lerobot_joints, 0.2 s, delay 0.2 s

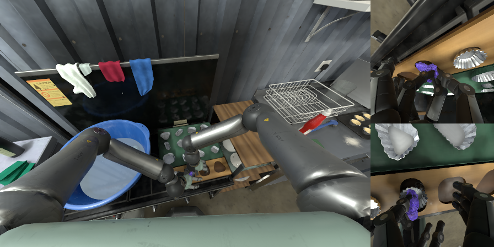R joints 76 8 -125 93 -64 -19 -103, 396 -81 737, 3 -16 -99, 17 -97 17, 81, tips 0 -48 145, 23 50 147, 0 51 147, -23 51 147. L joints 64 16 -125 110 -26 -61 36, 362 -23 749, 44 -25 -86, 50 87 1, 0, tips 0 18 145, 23 -77 145, 0 1 145, -23 -77 146. Torso joints 797. Base. Head -2 50. Camera 131 0 1519, 64 -2 -77, -3 -100 0
{"right_j1.pos": 75.8, "right_j2.pos": 8.3, "right_j3.pos": -124.7, "right_j4.pos": 93.3, "right_j5.pos": -63.5, "right_j6.pos": -18.6, "right_j7.pos": -102.6, "right_grip.pos": 65, "right_thumb_x.pos": 0.0, "right_thumb_y.pos": -48.4, "right_thumb_z.pos": 144.6, "right_index_x.pos": 23.0, "right_index_y.pos": 50.0, "right_index_z.pos": 147.0, "right_middle_x.pos": 0.0, "right_middle_y.pos": 50.7, "right_middle_z.pos": 146.8, "right_ring_x.pos": -23.0, "right_ring_y.pos": 50.5, "right_ring_z.pos": 146.9, "left_j1.pos": 63.6, "left_j2.pos": 16.1, "left_j3.pos": -125.0, "left_j4.pos": 109.7, "left_j5.pos": -26.1, "left_j6.pos": -61.3, "left_j7.pos": 36.0, "left_grip.pos": 0, "left_thumb_x.pos": 0.0, "left_thumb_y.pos": 17.6, "left_thumb_z.pos": 144.9, "left_index_x.pos": 23.0, "left_index_y.pos": -77.2, "left_index_z.pos": 145.5, "left_middle_x.pos": 0.0, "left_middle_y.pos": 0.8, "left_middle_z.pos": 145.4, "left_ring_x.pos": -23.0, "left_ring_y.pos": -77.4, "left_ring_z.pos": 145.6, "t1.pos": 797.3, "forward.pos": 0.0, "left.pos": 0.0, "turn_left.pos": 0.0, "pan.pos": -1.9, "tilt.pos": 50.1}

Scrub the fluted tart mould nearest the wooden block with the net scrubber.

{"right_j1.pos": 75.4, "right_j2.pos": 7.6, "right_j3.pos": -125.0, "right_j4.pos": 92.7, "right_j5.pos": -64.0, "right_j6.pos": -18.6, "right_j7.pos": -102.3, "right_grip.pos": 68, "right_thumb_x.pos": 0.0, "right_thumb_y.pos": -53.4, "right_thumb_z.pos": 145.6, "right_index_x.pos": 23.0, "right_index_y.pos": 50.3, "right_index_z.pos": 146.9, "right_middle_x.pos": 0.0, "right_middle_y.pos": 51.7, "right_middle_z.pos": 146.7, "right_ring_x.pos": -23.0, "right_ring_y.pos": 50.9, "right_ring_z.pos": 146.9, "left_j1.pos": 63.6, "left_j2.pos": 16.1, "left_j3.pos": -124.9, "left_j4.pos": 109.7, "left_j5.pos": -26.3, "left_j6.pos": -61.3, "left_j7.pos": 36.1, "left_grip.pos": 0, "left_thumb_x.pos": 0.0, "left_thumb_y.pos": 2.7, "left_thumb_z.pos": 138.9, "left_index_x.pos": 23.0, "left_index_y.pos": -76.4, "left_index_z.pos": 145.2, "left_middle_x.pos": 0.0, "left_middle_y.pos": 19.0, "left_middle_z.pos": 134.3, "left_ring_x.pos": -23.0, "left_ring_y.pos": -77.3, "left_ring_z.pos": 145.6, "t1.pos": 797.0, "forward.pos": 0.0, "left.pos": 0.2, "turn_left.pos": 0.0, "pan.pos": -1.9, "tilt.pos": 50.1}
